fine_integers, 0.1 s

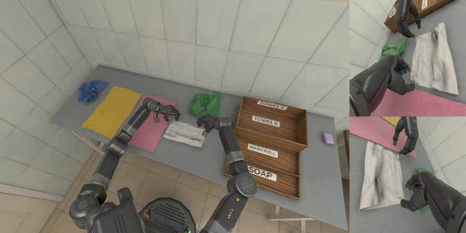R 655 -97 58, 2 3 -100, 54 84 3, 38, tips 15 20 124, 21 73 125, 4 73 125, -12 74 122, -27 76 110. L 654 115 57, 2 -2 -100, -53 85 -3, 38, tips 14 -20 124, 21 -73 125, 4 -74 126, -13 -74 121, -27 -76 110. Base. Camera 140 -170 1010, 48 24 -84, 35 -94 -7
65489,-9664,5784,8845,30062,492,3786,1486,2030,12440,2129,7313,12499,425,7318,12499,-1246,7396,12176,-2737,7607,10955,65410,11500,5674,-8562,30114,-387,3849,1440,-1985,12448,2118,-7313,12513,378,-7356,12555,-1251,-7354,12139,-2731,-7578,10950,0,0,0

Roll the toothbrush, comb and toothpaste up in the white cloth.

65546,-9577,5344,8863,30069,481,3788,1504,2090,12422,2130,7251,12469,426,7278,12482,-1245,7320,12171,-2731,7625,10954,65534,11398,5240,-8585,30118,-371,3846,1454,-1993,12450,2114,-7319,12510,383,-7293,12549,-1248,-7366,12140,-2729,-7595,10950,1,-9,-1
